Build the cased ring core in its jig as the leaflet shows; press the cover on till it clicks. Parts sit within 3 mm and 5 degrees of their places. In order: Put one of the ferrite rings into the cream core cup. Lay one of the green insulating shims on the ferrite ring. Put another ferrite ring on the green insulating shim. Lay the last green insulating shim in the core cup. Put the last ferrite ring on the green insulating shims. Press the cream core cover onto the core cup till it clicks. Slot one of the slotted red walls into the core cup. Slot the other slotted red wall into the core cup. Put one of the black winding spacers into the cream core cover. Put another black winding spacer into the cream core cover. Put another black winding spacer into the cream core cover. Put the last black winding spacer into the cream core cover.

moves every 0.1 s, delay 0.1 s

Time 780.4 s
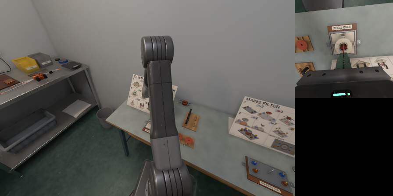C540 R514671397500600500412500548002e505534348

hold
hold
R501505499
R501511499
R500514499
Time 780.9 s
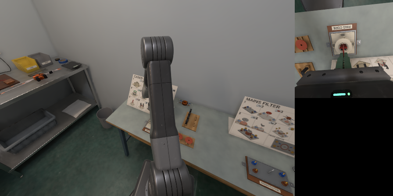C540 R514672398500600500412500548002e505535349

R500514498
R500514498
R501513499
R501509499
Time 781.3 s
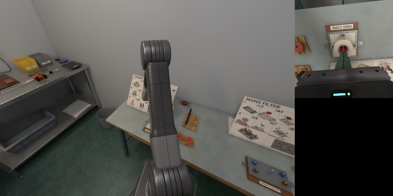C540 R514679397500600500412500548002e504539353

R500505499500500500514
hold
hold
hold
